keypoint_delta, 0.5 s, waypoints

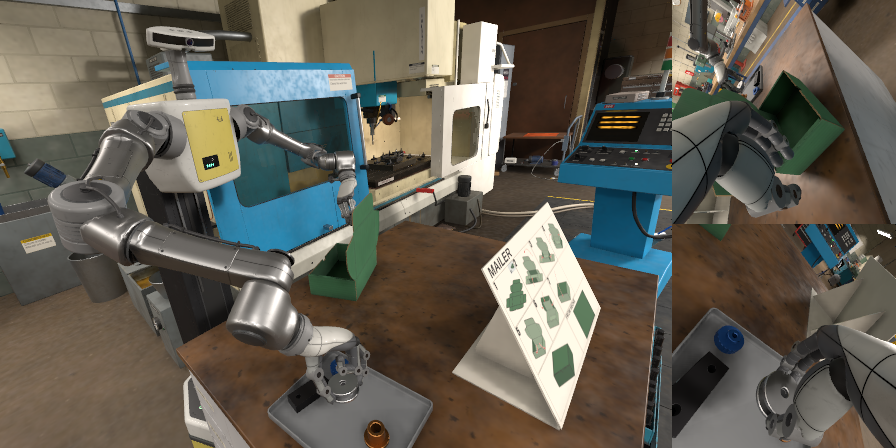R -32 482 430, 17 97 -18, 78 -2 62, 43, tips 14 22 133, 26 81 135, 7 81 135, -11 47 60. L 32 413 1104, 35 93 -13, 37 -1 93, 30, tips 15 -27 134, 25 -74 135, 6 -74 135, -11 -75 132. Base. Camera 1404, -3 36 93, 100 9 0

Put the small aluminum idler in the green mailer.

R490457553515499511489500496t500526494i498485497m500487496r500500500 L499500500503499504499500496t500500500i500500500m500501500 B500500500
